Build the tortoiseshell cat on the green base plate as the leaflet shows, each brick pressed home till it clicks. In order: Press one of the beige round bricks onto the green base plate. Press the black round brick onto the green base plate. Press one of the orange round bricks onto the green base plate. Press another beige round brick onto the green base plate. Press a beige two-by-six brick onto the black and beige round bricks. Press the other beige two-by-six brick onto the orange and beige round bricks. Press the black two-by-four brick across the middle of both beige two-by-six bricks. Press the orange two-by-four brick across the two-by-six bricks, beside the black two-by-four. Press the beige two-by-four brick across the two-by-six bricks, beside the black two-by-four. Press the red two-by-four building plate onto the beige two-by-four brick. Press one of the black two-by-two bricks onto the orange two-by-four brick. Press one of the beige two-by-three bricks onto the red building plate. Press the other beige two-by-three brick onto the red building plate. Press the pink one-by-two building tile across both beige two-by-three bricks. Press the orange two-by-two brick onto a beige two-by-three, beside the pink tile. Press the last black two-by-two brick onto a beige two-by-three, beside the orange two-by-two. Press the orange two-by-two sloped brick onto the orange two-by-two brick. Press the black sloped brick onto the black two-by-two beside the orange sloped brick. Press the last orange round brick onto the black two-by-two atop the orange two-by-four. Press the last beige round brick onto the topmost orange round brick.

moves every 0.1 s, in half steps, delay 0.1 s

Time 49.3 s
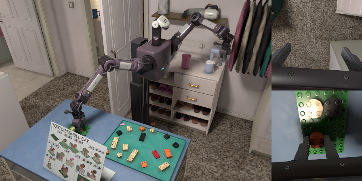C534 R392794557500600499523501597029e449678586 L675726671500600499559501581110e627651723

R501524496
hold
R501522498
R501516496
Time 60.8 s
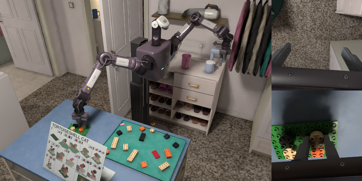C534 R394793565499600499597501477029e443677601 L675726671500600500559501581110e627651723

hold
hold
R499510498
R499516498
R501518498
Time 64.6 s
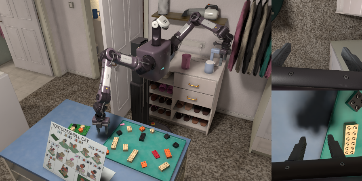C534 R440782534500600499598500479045e452668590 L675726671500600500559500581110e626651723

R574508446e513496485
R561514455500498500500e510498486
R545518465
R528520475
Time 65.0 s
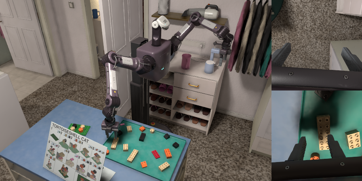C534 R453784525500600499598500480045e455670584 L675726671500600500559500581110e626651723

R513520485
R504514493
hold
hold
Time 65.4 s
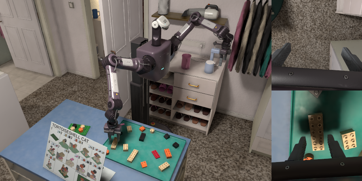C534 R455786523500600499598500480045e455673581 L675726671500600499559500581110e626651723

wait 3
R500504494
hold
R500504494502500501500
hold
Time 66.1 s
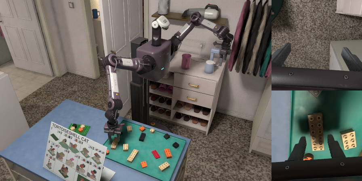C534 R455786523500600499598500480045e455673580 L675726671500600500559501581110e626651723

hold
hold
R502514499
R502524501500498500500
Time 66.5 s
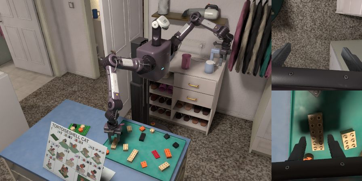C534 R456787523500600500598500480045e455674580 L675726671500600500559501581110e626651723

R500532500
R499534496
R502528494
R499520496
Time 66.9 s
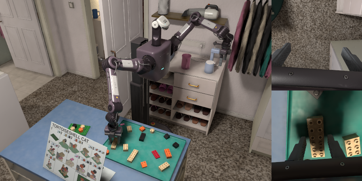C534 R456793524500600500598500481045e455676578 L675726671500600499559501581110e626651723

R499510496
hold
hold
R499504496
R499504496500500500460
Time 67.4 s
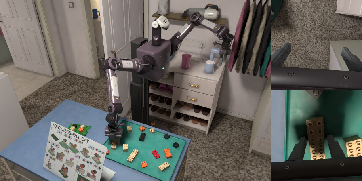C534 R456794524500600499598500480045e455677578 L675726671500600499559501581110e626651723

R499504496500500500460
R499504496500500500460
hold
R499504496502500501464
hold
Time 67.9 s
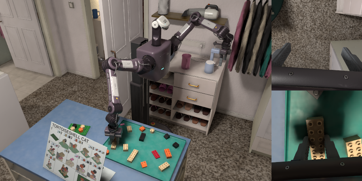C534 R456794524500600500598500480030e455677578 L675726671500600499559501581110e626651723

R499502496
R494490498500494500500
R484478504500486500500
R467474515500478500500
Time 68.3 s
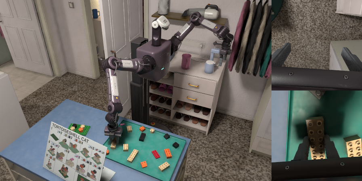C534 R455792524500600500599500484030e455676578 L675726671500600500559500581110e626651723

R451476528500472500500
R441482531500468500500
R441488533502466501500
R441492531502464501500
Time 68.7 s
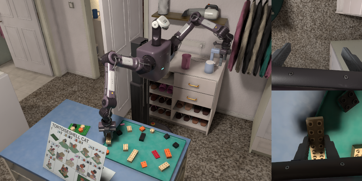C534 R442787532500600500600500509030e455668585 L675726671500600499559501581110e626651723

R444494530500464500500
R444496530500464500500
R444498530500464500500
R446498528500464500500
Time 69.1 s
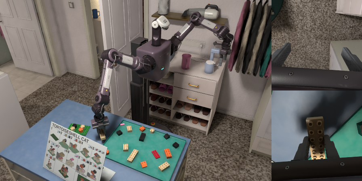C534 R431785539500600500594500534030e455666587 L675726671500600500559501581110e626651723

R449496527500464500500
R449496527502464501500
R446498528501464502500
R446498528499464502500
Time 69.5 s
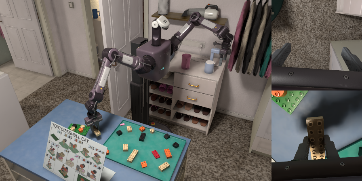C534 R419784547500600500579500561030e456664589 L675726671500600499559501581110e626651723

R446496528500464500500
R446496530500464500500
R444496530500466500500
R443498532500466500500
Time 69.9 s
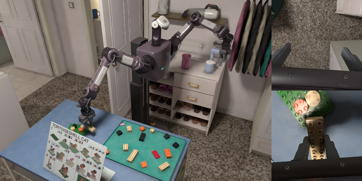C534 R408782553500600500562500579030e455664590 L675726671500600499559501581110e626651723

R441498531500464500500
R439500532500464500500
R438504534501466502500
R443512532501470502500
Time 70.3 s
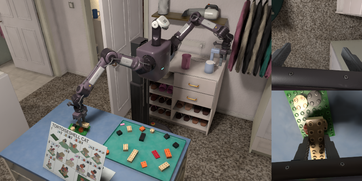C534 R393781562500600500535500594030e452668590 L675726671500600499559501581110e627651723

R453518526500476500500
R471520515500486500500
R486520504500494500500
R496514499
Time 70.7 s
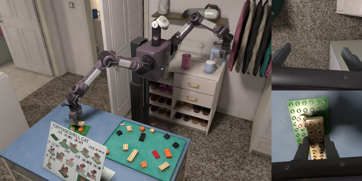C534 R386785566500600500523500597030e449673591 L675726671500600499559501581110e627651723

hold
hold
hold
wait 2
R499504498
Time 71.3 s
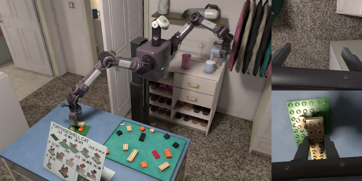C534 R386785567500600500523500597030e449673591 L675726671500600500559500581110e627651723

R498502499
hold
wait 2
R501510496
R503516497
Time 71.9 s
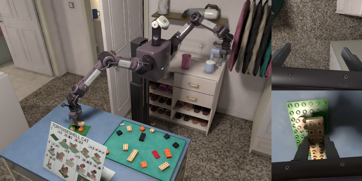C534 R386785567500600500523500597030e448674591 L675726671500600499559501581110e627651723

R501516496
R499512498
R499510498
R501508498
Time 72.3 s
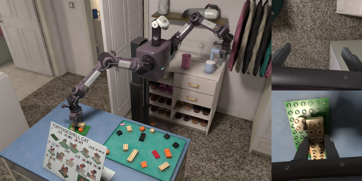C534 R386788567500600500523500597030e448675591 L675726671500600500559501581110e627651723

R501508498
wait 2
R501514498
R501520498
R501526498
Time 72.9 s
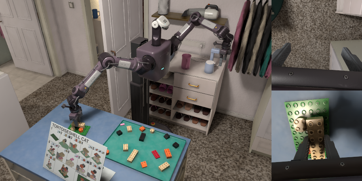C534 R386788567500600499523501597030e448675591 L675726671500600499559501581110e627651723

R502532499502498499500
R502532499
R503534497
hold
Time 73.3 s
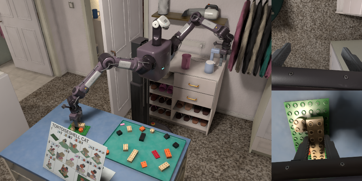C534 R386789567500600499523501597030e447677591 L675726671500600499559501581110e626651723

hold
R503522497
R501510496
R501508498
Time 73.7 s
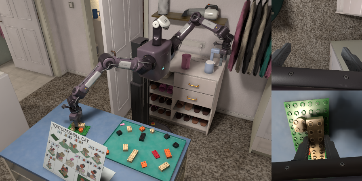C534 R386789567500600500523500597030e447676591 L675726671500600499559501581110e626651723

R501506498
hold
hold
R501502496500500500500
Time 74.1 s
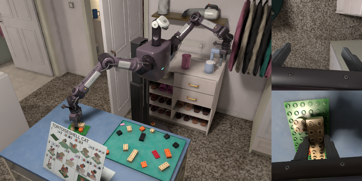C534 R386789567500600500523500597030e448676591 L675726671500600500559500581110e626651723

hold
hold
hold
R501502498500500500540
R499502498500500500540
